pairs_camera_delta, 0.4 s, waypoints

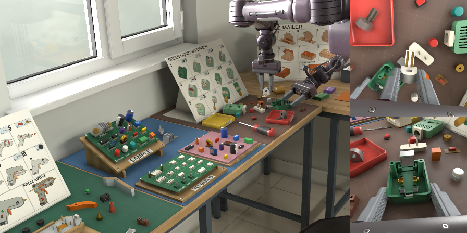R 500 -63 2104, -78 60 -18, -42 -29 86, 65. L 390 -120 2031, 7 93 35, -87 -12 48, 25. Base. Camera 1478, -6 -93 -36

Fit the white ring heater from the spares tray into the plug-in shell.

R: position x=+1 y=+0 z=+1 rotation rx=+0.0 ry=+0.2 rz=-0.2 grip=-10 | L: position x=+75 y=-14 z=+32 rotation rx=+1.8 ry=+23.8 rz=+9.2 grip=-25 | base forward=+0 left=+0 turn_left=+0.0
